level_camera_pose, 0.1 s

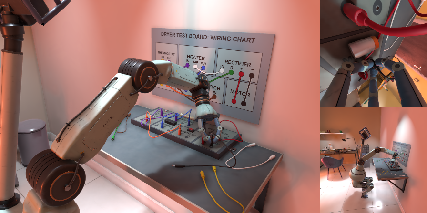R 204 455 801, 15 72 -67, 19 -69 -70, 7, tips 0 -10 143, 11 6 146, -11 6 146. Base. Camera 505, 0 36 93, 100 -1 0
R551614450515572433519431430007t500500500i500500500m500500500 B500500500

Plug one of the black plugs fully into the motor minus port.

R551614450515572433519431430000i491495495m509495495
